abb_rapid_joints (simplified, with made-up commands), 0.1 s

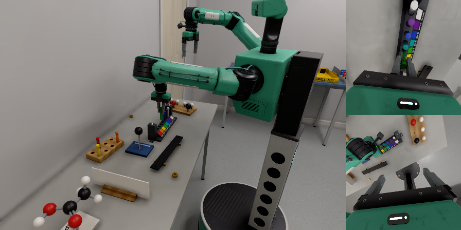R joints 123 17 -92 96 -58 95 -101, 487 8 476, 0 0 -100, 0 -100 0, 110. L joints 101 36 -119 103 94 -67 -8, 571 179 132, 0 0 -100, -95 -31 0, 16. Torso joints 672. Base. Camera -215 1117 722, 53 -72 -45, -80 -60 2
T_ROB_R: MoveAbsJ [123.2,17.4,-92.0,95.6,-57.7,94.9,-101.0], v10, fine, tool0;
T_ROB_R: g_MoveTo 110.0;
T_ROB_L: MoveAbsJ [101.3,36.4,-118.9,103.3,93.9,-66.6,-8.0], v10, fine, tool0;
T_ROB_L: g_MoveTo 15.8;
Set_torso [672.2];
Set_base [0.0,0.0,0.0];

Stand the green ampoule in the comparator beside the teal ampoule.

T_ROB_L: MoveAbsJ [101.0,36.4,-119.0,103.2,93.6,-66.3,-7.9], v20, fine, tool0;
T_ROB_L: g_MoveTo 11.6;
Set_base [0.2,0.0,0.0];
